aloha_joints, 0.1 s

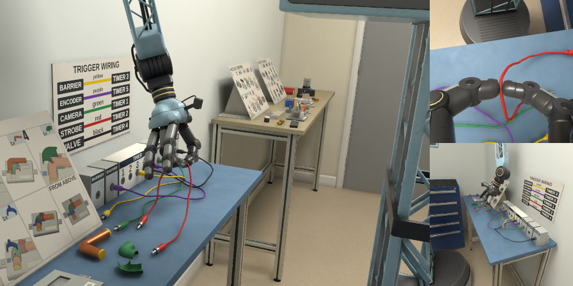R joints -3 75 -27 109 -129 -43 41, 443 -143 990, -44 20 -88, 26 96 9, 0, tips 0 -14 158, 30 111 168, 0 10 160, -30 110 168. Torso joints 916. Camera 48 921 1350, 28 -93 -25, -95 -30 6
[-0.046, 1.304, -0.464, 1.898, -2.257, -0.742, 0.718, 0.00, 0.000, -0.014, 0.158, 0.030, 0.111, 0.168, 0.000, 0.010, 0.160, -0.030, 0.110, 0.168, 0.916]

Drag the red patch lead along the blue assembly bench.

[-0.003, 1.351, -0.470, 1.845, -2.268, -0.735, 0.697, 0.00, 0.000, -0.012, 0.157, 0.030, 0.111, 0.168, 0.000, 0.005, 0.158, -0.030, 0.110, 0.168, 0.915]
